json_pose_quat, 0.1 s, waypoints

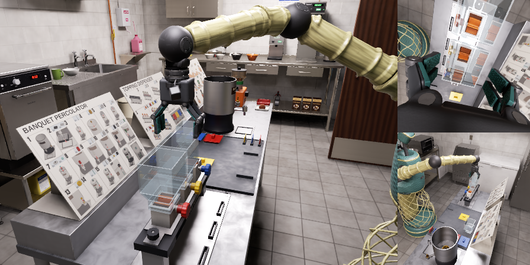R 842 156 332, -1 1 -100, 100 -8 -1, 100. Base. Camera 642 829 614, 19 -91 -38, -98 -21 0
{"arm": {"position": [0.842, 0.156, 0.332], "rotation": [0.005, -0.736, -0.677, -0.001], "gripper": 0.100}, "base": [0.000, 0.000, 0.000]}

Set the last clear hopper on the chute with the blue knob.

{"arm": {"position": [0.846, 0.138, 0.358], "rotation": [-0.001, -0.736, -0.677, -0.001]}}
